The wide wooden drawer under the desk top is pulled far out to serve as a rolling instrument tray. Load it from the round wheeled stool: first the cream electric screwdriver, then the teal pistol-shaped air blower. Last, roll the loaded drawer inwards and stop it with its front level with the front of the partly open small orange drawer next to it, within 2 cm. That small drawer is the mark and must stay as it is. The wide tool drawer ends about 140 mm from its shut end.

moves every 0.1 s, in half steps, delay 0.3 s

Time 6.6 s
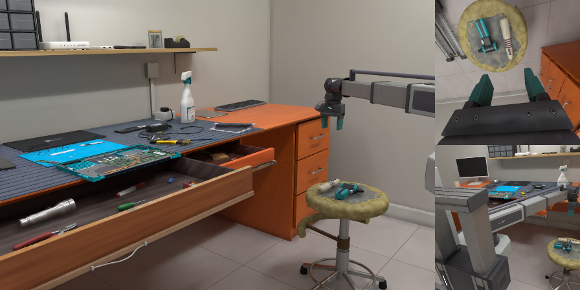C514 R628596694500600500426500567060e635547670

R500546500e503544501
R500556500e503548501
R500560500e503548501
R500560500e501546502
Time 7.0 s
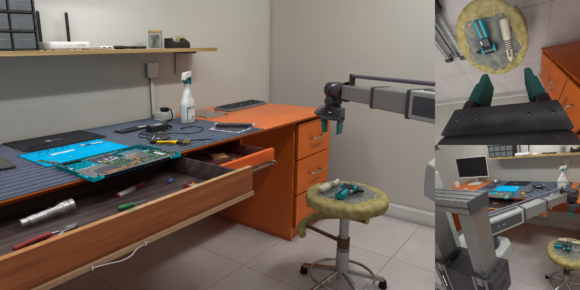C514 R628601694500600500426500567060e635552670

R500562500e501546502
R500560500e500546500
R500560500e501546502
R500562500e501546502
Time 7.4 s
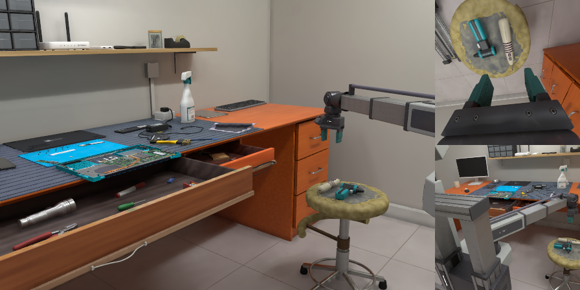C514 R628612694500600500426500567060e635562670

R500562500e501546502
R500560500e501546502
R500560500e500546500
R500562500e500548500
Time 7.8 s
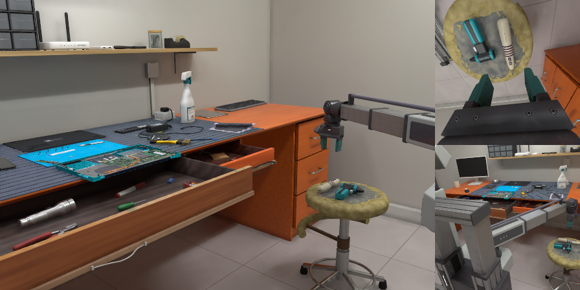C514 R628622694500600500426500567060e635572670

R500558500e500546500
R500560500e501546502
R500560500e501546502
R500560500e501548502
